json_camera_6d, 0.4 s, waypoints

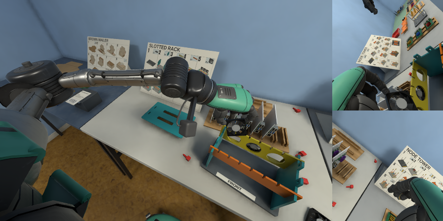R 475 71 112, 7 72 69, 46 -64 62, 96, tips 15 -12 123, 21 106 124, 4 106 125, -13 107 122, -28 104 102. L 192 27 355, 42 48 77, -90 14 40, 28, tips 17 -18 125, 15 -77 125, 6 -46 63, -10 -43 56, -22 -42 51. Base. Head 28 37. Camera 1288, -6 -72 -69
{"right": {"position": [0.475, 0.071, 0.112], "rotation": [-0.888, -0.273, 0.370, 0.456, -0.638, 0.621], "gripper": 0.096, "thumb": [0.015, -0.012, 0.123], "index": [0.021, 0.106, 0.124], "middle": [0.004, 0.106, 0.125], "ring": [-0.013, 0.107, 0.122], "little": [-0.028, 0.104, 0.102]}, "left": {"position": [0.192, 0.027, 0.355], "rotation": [-0.089, 0.864, -0.496, -0.904, 0.139, 0.403], "gripper": 0.028, "thumb": [0.017, -0.018, 0.125], "index": [0.015, -0.077, 0.125], "middle": [0.006, -0.046, 0.063], "ring": [-0.010, -0.043, 0.056], "little": [-0.022, -0.042, 0.051]}, "base": [0.000, 0.000, 0.000], "head": [0.486, 0.642]}

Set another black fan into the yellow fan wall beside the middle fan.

{"right": {"position": [0.475, 0.071, 0.112], "rotation": [-0.888, -0.274, 0.370, 0.456, -0.638, 0.621], "gripper": 0.096, "thumb": [0.015, -0.012, 0.123], "index": [0.021, 0.106, 0.124], "middle": [0.004, 0.106, 0.125], "ring": [-0.013, 0.107, 0.122], "little": [-0.028, 0.104, 0.102]}, "left": {"position": [0.306, 0.052, 0.332], "rotation": [-0.330, 0.940, -0.081, -0.813, -0.240, 0.530], "gripper": 0.013, "thumb": [0.018, -0.036, 0.122], "index": [0.017, -0.060, 0.123], "middle": [0.006, -0.046, 0.062], "ring": [-0.010, -0.044, 0.056], "little": [-0.022, -0.042, 0.051]}, "base": [0.000, 0.000, 0.000], "head": [0.486, 0.642]}
